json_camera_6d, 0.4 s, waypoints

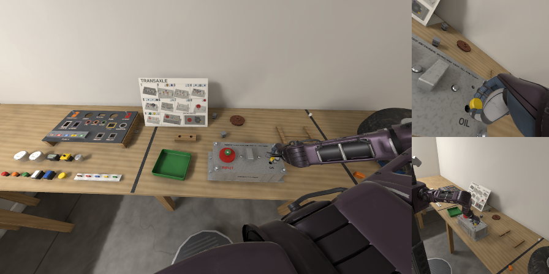R 304 94 615, 0 64 77, 29 -73 61, 19, tips 13 21 104, 20 52 105, 6 53 105, -8 36 48, -18 35 43. Base. Head -20 50. Camera 669, 0 -64 -77
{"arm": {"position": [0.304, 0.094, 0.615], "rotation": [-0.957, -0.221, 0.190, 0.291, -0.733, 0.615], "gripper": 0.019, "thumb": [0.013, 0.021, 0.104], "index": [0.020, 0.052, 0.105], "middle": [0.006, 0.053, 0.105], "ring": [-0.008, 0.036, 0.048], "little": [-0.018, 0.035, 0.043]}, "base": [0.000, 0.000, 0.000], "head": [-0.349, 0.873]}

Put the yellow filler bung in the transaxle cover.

{"arm": {"position": [0.304, 0.095, 0.616], "rotation": [-0.956, -0.222, 0.192, 0.294, -0.732, 0.615], "gripper": 0.004, "thumb": [0.015, 0.030, 0.102], "index": [0.019, 0.045, 0.103], "middle": [0.005, 0.050, 0.104], "ring": [-0.008, 0.036, 0.048], "little": [-0.018, 0.035, 0.043]}, "base": [0.000, 0.000, 0.000], "head": [-0.348, 0.873]}
